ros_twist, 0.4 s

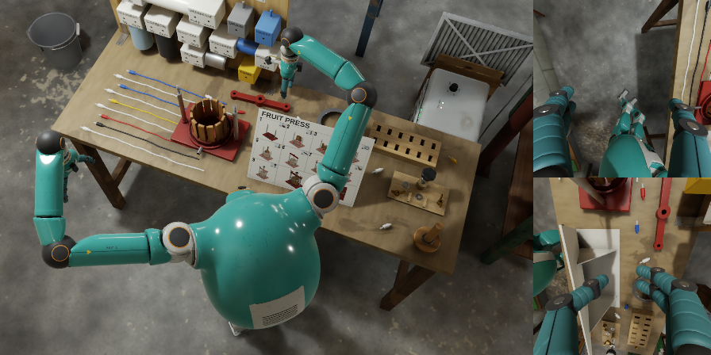R 479 -288 288, -12 8 -99, 82 -55 -14, 38, tips 0 -28 145, 12 27 147, -12 27 147. L 361 469 316, 1 0 -100, 64 -77 1, 126, tips 0 75 145, 12 -74 147, -12 -74 147. Base. Camera -490 189 1771, 40 -18 -90, -35 -94 3

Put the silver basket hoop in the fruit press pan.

right_twist: {linear: {x: -0.006, y: -0.204, z: -0.110}, angular: {x: 0.03, y: 0.04, z: -0.25}}
right_gripper: {position: 0.038}
right_thumb: {thumb_x: 0.000, thumb_y: 0.000, thumb_z: 0.000}
right_index: {index_x: 0.000, index_y: 0.000, index_z: 0.000}
right_middle: {middle_x: 0.000, middle_y: 0.000, middle_z: 0.000}
left_twist: {linear: {x: 0.000, y: 0.000, z: 0.000}, angular: {x: 0.00, y: 0.00, z: 0.00}}
left_gripper: {position: 0.126}
left_thumb: {thumb_x: 0.000, thumb_y: 0.000, thumb_z: 0.000}
left_index: {index_x: 0.000, index_y: 0.000, index_z: 0.000}
left_middle: {middle_x: 0.000, middle_y: 0.000, middle_z: 0.000}
cmd_vel: {linear: {x: 0.000, y: 0.000}, angular: {z: 0.000}}
